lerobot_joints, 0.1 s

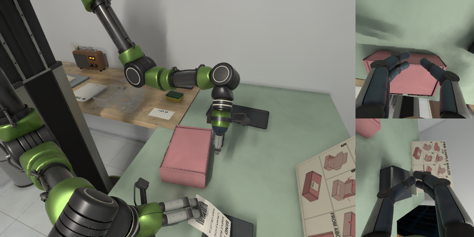R joints 29 -2 108 33 -98 -46, 550 -280 165, 79 51 -33, 41 -5 91, 0, tips 0 -7 144, 12 5 146, -12 7 146. L joints -18 24 79 38 -89 112, 587 -16 117, 0 0 -100, 0 -100 0, 21, tips 0 20 145, 12 -18 147, -12 -18 147. Torso joints 701. Base. Camera 580 -496 588, -21 78 -59, 97 23 -4
{"right_j1.pos": 28.8, "right_j2.pos": -1.9, "right_j3.pos": 107.8, "right_j4.pos": 32.8, "right_j5.pos": -97.8, "right_j6.pos": -45.5, "right_grip.pos": 0, "right_thumb_x.pos": 0.0, "right_thumb_y.pos": -6.7, "right_thumb_z.pos": 144.0, "right_index_x.pos": 11.5, "right_index_y.pos": 4.8, "right_index_z.pos": 145.9, "right_middle_x.pos": -11.5, "right_middle_y.pos": 7.2, "right_middle_z.pos": 146.0, "left_j1.pos": -18.1, "left_j2.pos": 24.4, "left_j3.pos": 79.2, "left_j4.pos": 37.8, "left_j5.pos": -89.1, "left_j6.pos": 112.3, "left_grip.pos": 16, "left_thumb_x.pos": 0.0, "left_thumb_y.pos": 19.6, "left_thumb_z.pos": 145.1, "left_index_x.pos": 11.5, "left_index_y.pos": -18.3, "left_index_z.pos": 146.8, "left_middle_x.pos": -11.5, "left_middle_y.pos": -18.4, "left_middle_z.pos": 146.7, "t1.pos": 701.1, "forward.pos": 0.0, "left.pos": 0.0, "turn_left.pos": 0.0}

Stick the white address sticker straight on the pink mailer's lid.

{"right_j1.pos": 29.0, "right_j2.pos": -1.7, "right_j3.pos": 108.1, "right_j4.pos": 33.3, "right_j5.pos": -98.6, "right_j6.pos": -45.1, "right_grip.pos": 0, "right_thumb_x.pos": 0.0, "right_thumb_y.pos": -0.7, "right_thumb_z.pos": 141.0, "right_index_x.pos": 11.5, "right_index_y.pos": -2.2, "right_index_z.pos": 142.9, "right_middle_x.pos": -11.5, "right_middle_y.pos": 3.2, "right_middle_z.pos": 144.0, "left_j1.pos": -18.1, "left_j2.pos": 24.4, "left_j3.pos": 79.2, "left_j4.pos": 37.8, "left_j5.pos": -89.1, "left_j6.pos": 112.1, "left_grip.pos": 17, "left_thumb_x.pos": 0.0, "left_thumb_y.pos": 19.8, "left_thumb_z.pos": 145.2, "left_index_x.pos": 11.5, "left_index_y.pos": -18.2, "left_index_z.pos": 146.0, "left_middle_x.pos": -11.5, "left_middle_y.pos": -18.3, "left_middle_z.pos": 146.1, "t1.pos": 701.1, "forward.pos": -0.1, "left.pos": 0.0, "turn_left.pos": 0.0}
